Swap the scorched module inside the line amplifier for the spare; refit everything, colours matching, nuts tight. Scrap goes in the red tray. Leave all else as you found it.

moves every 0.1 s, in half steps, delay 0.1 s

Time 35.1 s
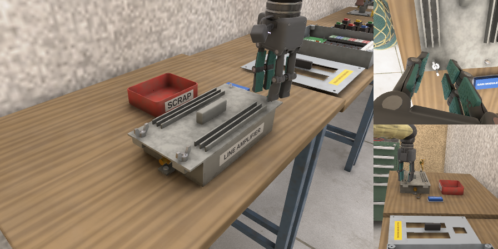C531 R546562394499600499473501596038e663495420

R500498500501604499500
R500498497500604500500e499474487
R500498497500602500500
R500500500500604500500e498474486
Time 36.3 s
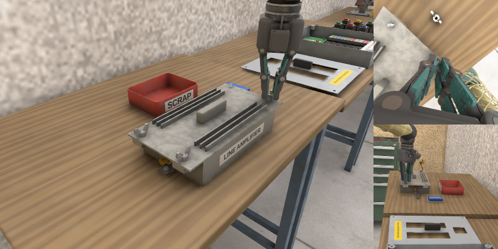C531 R546562393499600499595500468004e662475409

R500500500501466499500e502518511
R500500500500430500500
R500500500500406500500e506538524
R500500500500396500500
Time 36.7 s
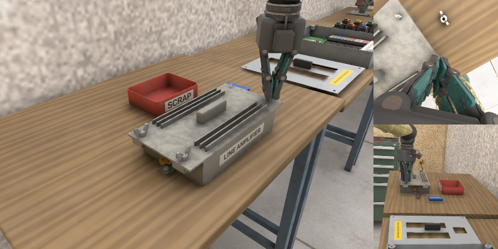C531 R546562393500600499599500512003e663481412

R500500500500394500500e502538523
R500500500500396500500
R500500500500398500500e502536520
R500500500500396500500
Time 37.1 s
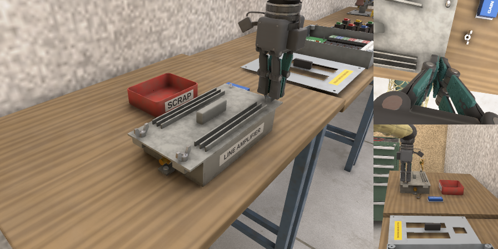C531 R546562393500600500569501573003e663486415

R500500500500396500500e501532516
R500500500500396500500
R500500500500398500500e501526513
R499500499500398500500
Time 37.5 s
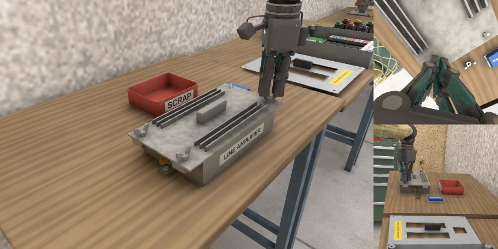C531 R546562394500600500487500599003e663495420

R499500499500396500500e500524511
R499500499500398500500
R499500499500400500500
R499500499500418500500e498520510
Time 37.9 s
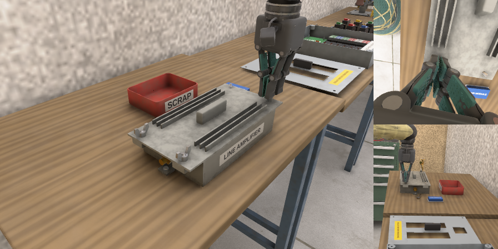C531 R546562394500600500421500562003e663499421

R500500497500442500500
R500500497500468500500
hold
hold
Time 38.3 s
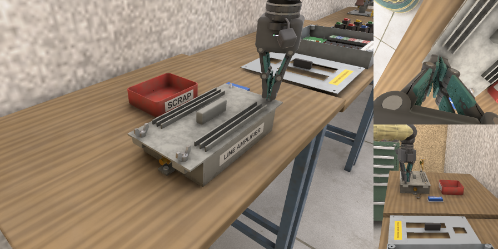C531 R546562394500600500407500538003e663501423

R500500497500522500532
R500498497500548500500
R500496500500574500500
R500494500500592500500e502484493
